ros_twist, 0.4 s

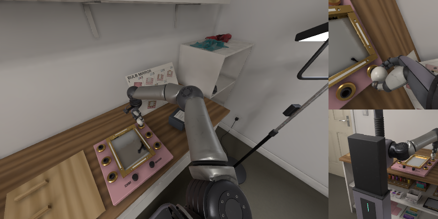R 560 -232 87, -46 -13 -88, 87 12 -48, 39, tips 12 14 104, 20 66 105, 5 66 105, -8 35 47. Base. Head -40 43. Camera 114 -55 600, 56 -47 -68, -64 -76 0

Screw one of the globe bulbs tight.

twist: {linear: {x: -0.001, y: -0.004, z: -0.001}, angular: {x: -0.02, y: 0.00, z: -2.04}}
gripper: {position: 0.024}
thumb: {thumb_x: 0.002, thumb_y: 0.001, thumb_z: 0.000}
index: {index_x: 0.000, index_y: 0.000, index_z: 0.000}
middle: {middle_x: 0.000, middle_y: 0.000, middle_z: 0.000}
ring: {ring_x: -0.003, ring_y: 0.002, ring_z: -0.002}
cmd_vel: {linear: {x: 0.000, y: 0.000}, angular: {z: 0.000}}
head: {pan: 0.00, tilt: 0.00}
